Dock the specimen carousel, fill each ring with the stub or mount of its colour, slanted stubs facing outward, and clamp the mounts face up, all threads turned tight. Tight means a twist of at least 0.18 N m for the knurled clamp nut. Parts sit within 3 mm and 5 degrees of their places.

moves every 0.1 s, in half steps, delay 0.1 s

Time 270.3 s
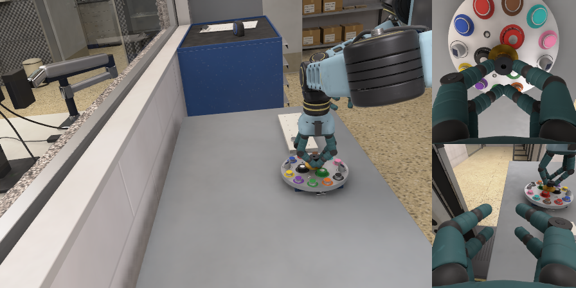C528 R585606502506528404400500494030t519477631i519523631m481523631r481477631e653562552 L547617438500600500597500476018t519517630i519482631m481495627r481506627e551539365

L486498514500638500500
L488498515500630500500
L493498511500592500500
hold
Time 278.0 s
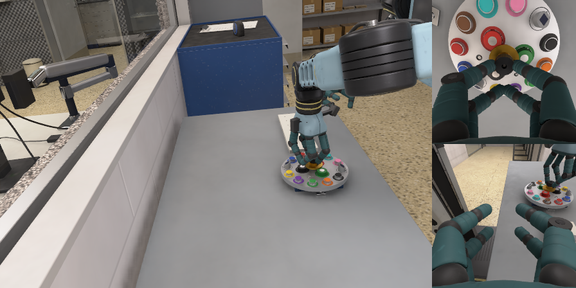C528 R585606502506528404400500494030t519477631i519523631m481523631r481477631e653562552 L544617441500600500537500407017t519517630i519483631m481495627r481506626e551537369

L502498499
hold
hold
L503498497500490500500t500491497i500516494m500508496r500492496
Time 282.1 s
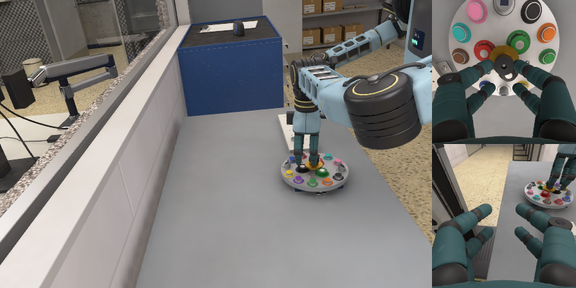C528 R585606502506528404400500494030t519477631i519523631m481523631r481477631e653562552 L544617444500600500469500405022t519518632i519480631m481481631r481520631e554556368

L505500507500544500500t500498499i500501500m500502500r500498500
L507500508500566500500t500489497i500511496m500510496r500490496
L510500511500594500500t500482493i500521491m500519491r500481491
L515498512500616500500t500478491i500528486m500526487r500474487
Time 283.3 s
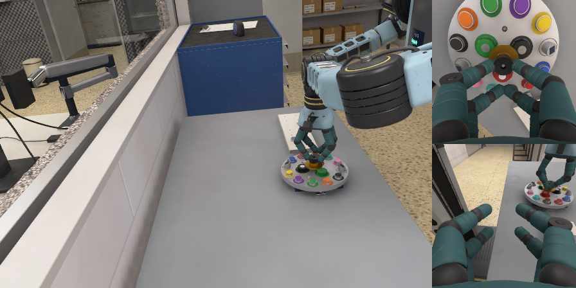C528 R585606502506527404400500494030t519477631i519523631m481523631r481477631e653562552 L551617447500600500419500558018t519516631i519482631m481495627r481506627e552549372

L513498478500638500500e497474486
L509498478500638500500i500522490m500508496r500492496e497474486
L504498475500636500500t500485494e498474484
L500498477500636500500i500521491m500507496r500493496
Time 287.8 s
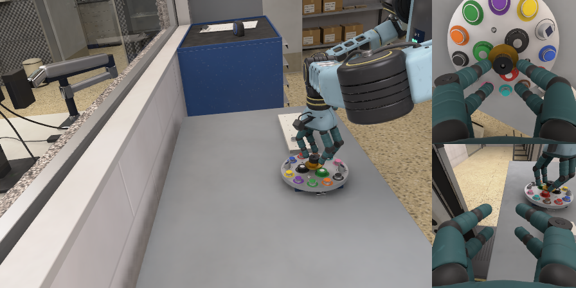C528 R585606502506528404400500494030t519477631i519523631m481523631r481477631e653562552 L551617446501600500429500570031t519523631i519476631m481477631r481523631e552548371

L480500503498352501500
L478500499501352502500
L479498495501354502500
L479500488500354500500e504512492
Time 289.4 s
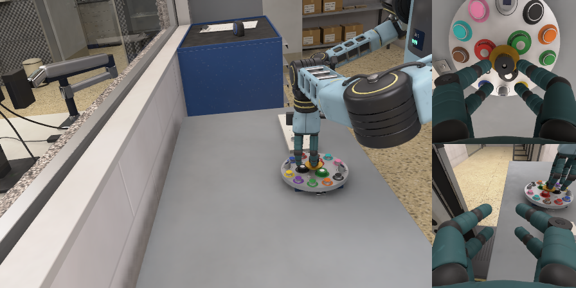C528 R585606502506528404400500494030t519477631i519523631m481523631r481477631e653562552 L544617444500600500474500404031t519523631i519476631m481477631r481523631e554555368

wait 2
L502500499500504500500t500495500i500505500m500505500r500495500
L502500499500510500500
L503500501500516500500t500495500i500505500r500495500
L503498503501526502500t500495500i500505500m500505500r500495500
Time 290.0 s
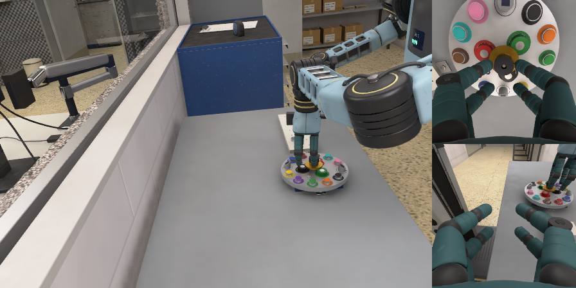C528 R585606502506528404400500494030t519477631i519523631m481523631r481477631e653562552 L544617444500600500471500404024t519520631i519479631m481480631r481520631e554555368

L504498505501544502500t500499500i500501500m500502500r500498500
L507498508500566500500t500493497i500511496m500510496r500490496
L510498511500592500500t500486494i500521491m500519491r500481491
L513500512500614500500t499481491i500529486m500526487r500474487
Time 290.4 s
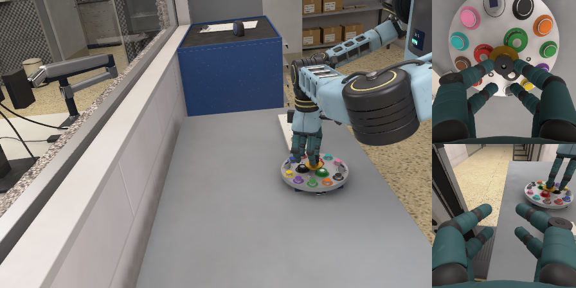C528 R585606502506528404400500494030t519477631i519523631m481523631r481477631e653562552 L544617445500600500449500414021t519518631i519481631m481484630r481516631e553554369

L517498511500628500500m500519490r500481490
L520498508500634500500t499481492i500528486m500515492r500485492
L523498505500636500500
L523498500500636500500
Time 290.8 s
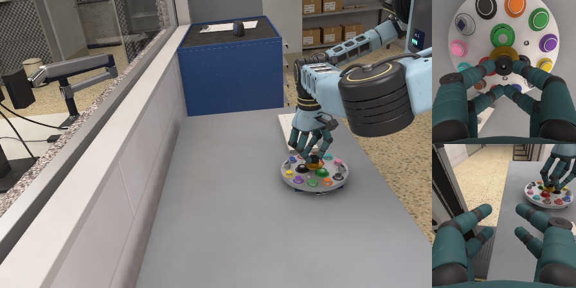C528 R585606502506528404400500494030t519477631i519523631m481523631r481477631e653562552 L547618447500600500405500468018t518516630i519482631m481495626r481505626e552552372

L522498496500634500500
L521498493500634500500
L519498487500634500500
L517498483500636500500
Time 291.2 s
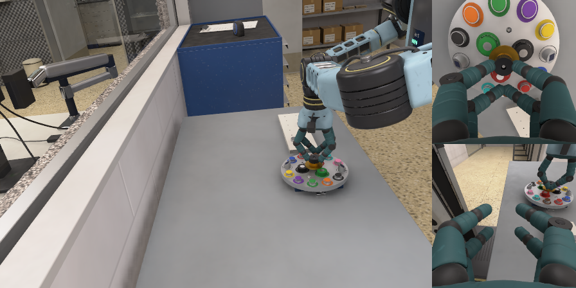C528 R585606502506528404400500494030t519477631i519523631m481523631r481477631e653562552 L550618447500600500411500546018t518516630i519482631m481495626r481505626e552549372

L514498480500636500500
L510498480500636500500
L506498476500636500500
L502498476500636500500
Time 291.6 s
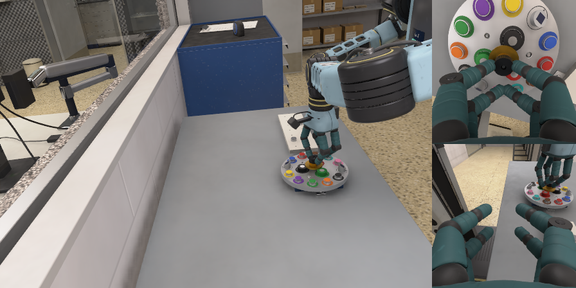C528 R585606502506527404400500494030t519477631i519523631m481523631r481477631e653562552 L553618444500600500473500596018t518516630i519482631m481495626r481505626e551546369

L498498477500634500500e499474485
L493498479500634500500
L489498481500634500500
L486498484500636500500
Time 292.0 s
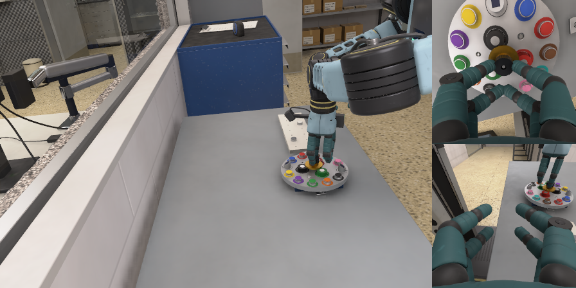C528 R585606502506527404400500494030t519477631i519523631m481523631r481477631e653562552 L552618441500600500551500586018t518516630i519482631m481495626r481505626e551542367

L483498487500636500500
L482498492500628500500i499529486
L487498494500590500500
L494498496500548500500
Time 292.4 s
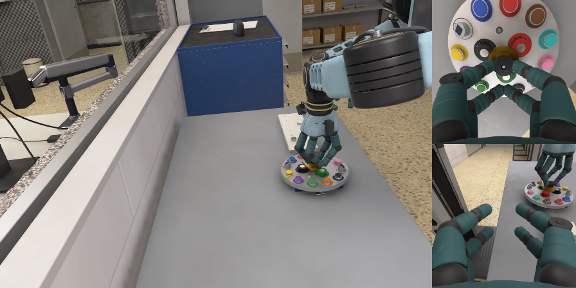C528 R585606502506528404400500494030t519477631i519523631m481523631r481477631e653562552 L550618438500600500597500524018t518517630i519483631m481495626r481505626e551539366

Lt501482492i499529486
Li499529486
Li499529486
Li499529486
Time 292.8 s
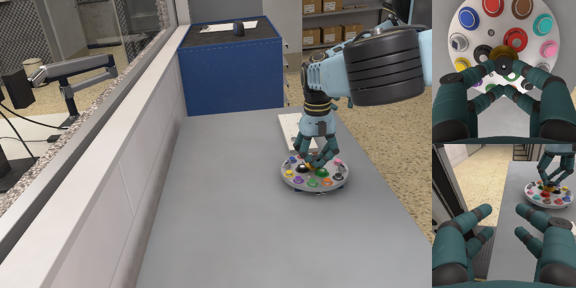C528 R585606502506528404400500494030t519477631i519523631m481523631r481477631e653562552 L549618438500600500600500503018t519517630i519483631m481495626r481505626e551539365

L502498499500494500500t500490496i499515494m500508496r500492496
L504498499500484500500t499500500i500499500m500499500r500499500
L508498499502458499500t500502500i500498500m500498500r500502500
L513498500502426499500t500504500i500496500m500496500r500504500
L516498503500402500500t500505500i500495500m500492501r500510501
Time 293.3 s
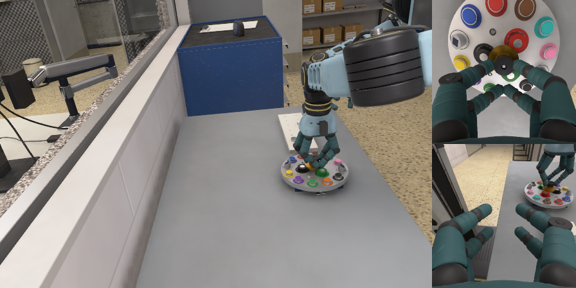C528 R585606502506528404400500494030t519477631i519523631m481523631r481477631e653562552 L549618438500600500599500513021t519518631i519481631m481493627r481506627e551539365

L517500507500390500500t500506500i500495500m500489503r500512503
L516500509500386500500i500498500m500489503r500512503
L515500512500384500500t500501500m500491503r500509503e499510509
L513498512500384500500m500494502
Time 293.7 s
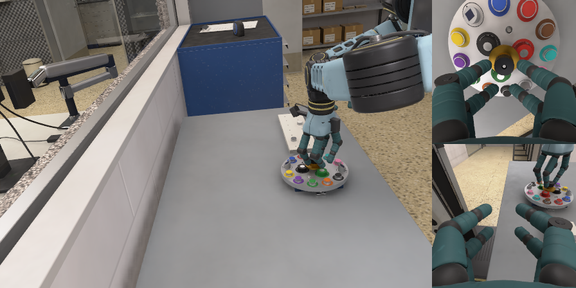C528 R585606502506528404400500494030t519477631i519523631m481523631r481477631e653562552 L551618439500600500574500568032t519525631i519476631m481484629r481517629e552541366

L510498516500384500500
L506498517500384500500m500498501r500502501
L504500516500384500500
L500500513500406500500m500499500
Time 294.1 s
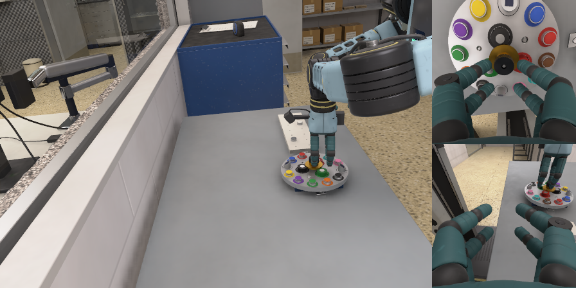C528 R585606502506528404400500494030t519477631i519523631m481523631r481477631e653562552 L553617442500600500513500599031t519524631i519476631m481478631r481522631e551543368

L500500506500442500500m500499500
hold
hold
hold
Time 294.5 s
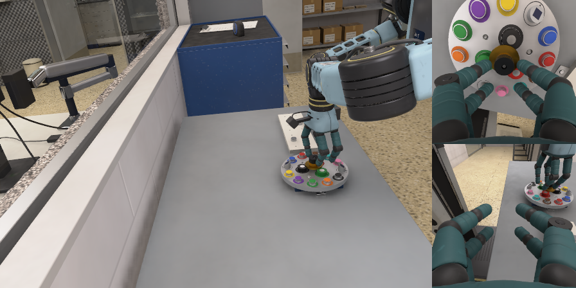C528 R585606502506528404400500494030t519477631i519523631m481523631r481477631e653562552 L553618444500600500471500596031t519524631i519476631m481477631r481523631e551545369

hold
L503500497501506502500t500496501i500505500m500505500r500495500
L503500497501508502500
L503498497500510500500t500496500r500494500
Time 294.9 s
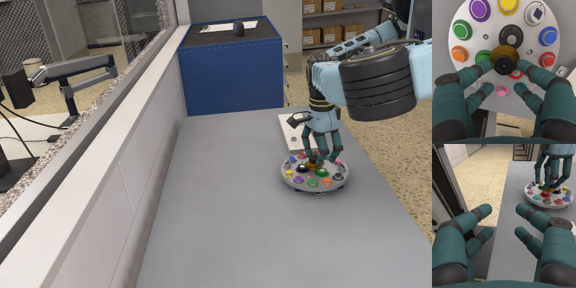C528 R585606502506528404400500494030t519477631i519523631m481523631r481477631e653562552 L553618444500600500472500596028t519522631i519478631m481479631r481521631e551545369

L501498497500508500500t499494500i500505500m500505500r500494500
L501498497500508500500t499494500i500505500m500505500r500494500
L501498497500508500500t499500500i500500501r500494500
L501500497500510500500t500501499i500499500m500505500r500494500
